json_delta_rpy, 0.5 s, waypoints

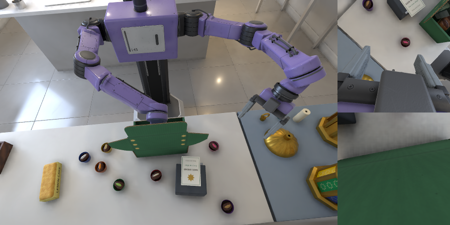R 595 48 39, 22 0 -98, 1 -100 1, 73. L 630 385 251, 29 -41 -87, -82 -57 0, 94. Base. Camera 885 91 777, -53 0 -85, 7 100 -4

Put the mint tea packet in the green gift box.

{"right": {"position": {"x": 0.1, "y": 0.1, "z": -18.2}, "rotation": {"roll": 0.0, "pitch": 0.0, "yaw": -0.5}, "grip": 0.91}, "left": {"position": {"x": -0.1, "y": -0.2, "z": 0.2}}, "base": {"forward": -0.1, "left": 0.0, "turn_left": 0.0}}
